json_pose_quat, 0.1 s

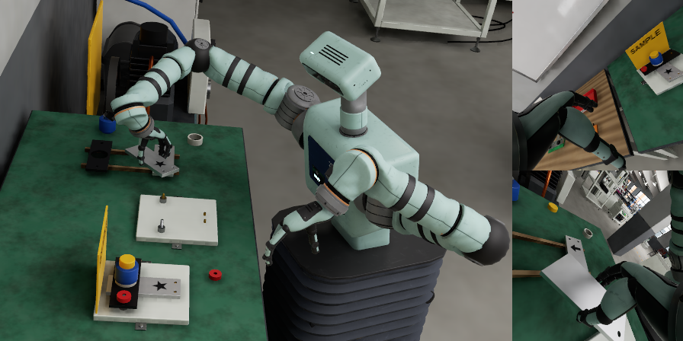R 470 -314 89, 0 0 -100, -93 -36 0, 53, tips 14 7 105, 18 73 105, 3 73 105. L 438 398 292, 0 0 -100, -100 0 0, 81, tips 13 10 103, 18 -89 104, 3 -90 105. Base. Camera 1063 1372 1121, -41 -76 -50, -91 40 13
{"right": {"position": [0.470, -0.314, 0.089], "rotation": [0.000, -0.824, 0.566, -0.003], "gripper": 0.053, "thumb": [0.014, 0.007, 0.105], "index": [0.018, 0.073, 0.105], "middle": [0.003, 0.073, 0.105]}, "left": {"position": [0.438, 0.398, 0.292], "rotation": [0.000, -0.708, 0.706, 0.000], "gripper": 0.081, "thumb": [0.013, 0.010, 0.103], "index": [0.018, -0.089, 0.104], "middle": [0.003, -0.090, 0.105]}, "base": [0.000, 0.000, 0.000]}

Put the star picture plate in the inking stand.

{"right": {"position": [0.464, -0.264, 0.091], "rotation": [0.004, -0.881, 0.473, 0.002], "gripper": 0.038, "thumb": [0.014, 0.024, 0.104], "index": [0.017, 0.062, 0.105], "middle": [0.003, 0.066, 0.105]}, "left": {"position": [0.437, 0.399, 0.292], "rotation": [0.000, -0.708, 0.707, -0.001]}}
